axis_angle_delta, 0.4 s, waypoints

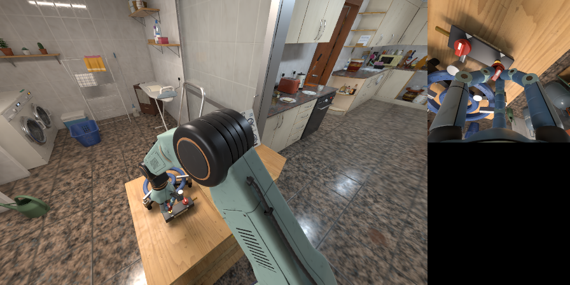R 455 223 100, -1 0 -100, -20 98 0, 8, tips 0 -16 147, 7 7 144, -7 7 144. Base. Camera 50 174 713, 74 -33 -59, -41 -91 0

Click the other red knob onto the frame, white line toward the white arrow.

position: 0.0 0.0 -0.8; rotation: -0.93 -0.36 -0.07 3.3; gripper: 0.0; thumb: 0.0 1.0 -0.4; index: -0.6 -0.7 -0.5; middle: 0.6 -0.6 -0.4
base: -0.1 0.0 0.0
